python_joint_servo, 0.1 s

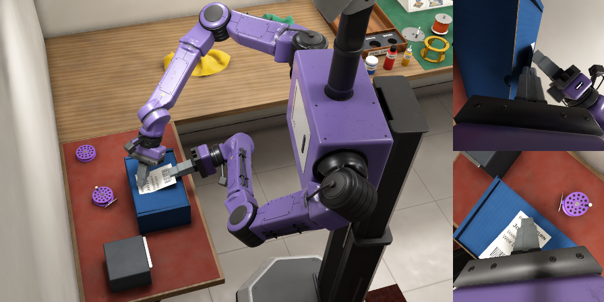R joints 92 40 64 96 79 43 -18, 562 -108 112, 23 42 -88, 88 -48 1, 0. L joints 45 -9 80 77 -72 129 148, 469 -133 115, 95 19 -26, 25 5 97, 0. Torso joints 834. Base. Camera 428 930 1429, -7 -65 -75, -100 8 3
right.servo_j([1.599, 0.695, 1.119, 1.677, 1.384, 0.758, -0.319])
right.gripper.move(0.000)
left.servo_j([0.791, -0.162, 1.393, 1.353, -1.254, 2.248, 2.589])
left.gripper.move(0.000)
torso.move(0.834)
base.move(0.000, 0.000, 0.000)

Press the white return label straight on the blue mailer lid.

right.servo_j([1.591, 0.687, 1.118, 1.665, 1.391, 0.756, -0.326])
left.servo_j([0.791, -0.161, 1.394, 1.354, -1.252, 2.248, 2.589])
left.gripper.move(0.014)
